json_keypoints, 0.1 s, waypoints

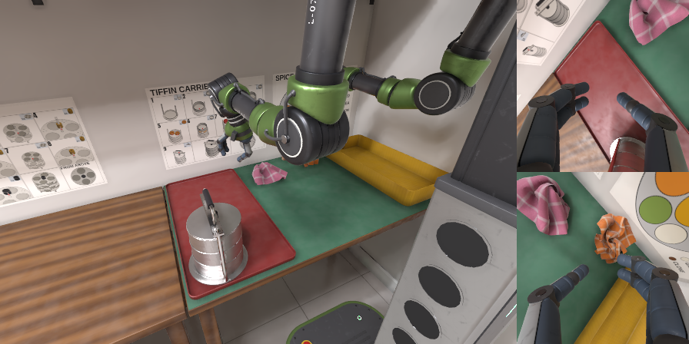R 564 -111 208, 49 -4 -87, 65 -64 40, 40, tips 0 -29 145, 12 28 147, -12 28 147. L 505 259 208, 45 12 -89, -62 -67 -41, 40, tips 0 29 146, 12 -28 147, -12 -28 146. Base. Camera -228 466 570, 80 -33 -50, -40 -92 -4
{"right": {"points": [504.6, -105.7, 312.3, 544.3, -91.5, 196.1, 583.4, -130.1, 220.2], "thumb": [0.0, -28.7, 145.1], "index": [11.5, 28.4, 146.6], "middle": [-11.5, 28.4, 146.6]}, "left": {"points": [451.0, 244.0, 313.9, 486.2, 238.8, 195.5, 523.3, 278.6, 219.7], "thumb": [0.0, 29.0, 145.7], "index": [11.5, -27.6, 146.7], "middle": [-11.5, -27.6, 146.3]}, "base": [0.0, 0.0, 0.000]}

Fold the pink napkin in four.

{"right": {"points": [511.6, -97.5, 312.4, 548.9, -79.1, 195.8, 582.0, -125.8, 214.6], "thumb": [0.0, -29.0, 145.2], "index": [11.5, 28.4, 146.1], "middle": [-11.5, 28.5, 146.1]}, "left": {"points": [462.8, 234.3, 313.3, 495.4, 223.9, 194.5, 525.9, 271.2, 213.6], "thumb": [0.0, 28.9, 144.9], "index": [11.5, -26.7, 146.6], "middle": [-11.5, -27.4, 146.4]}, "base": [-0.3, 0.1, 0.000]}
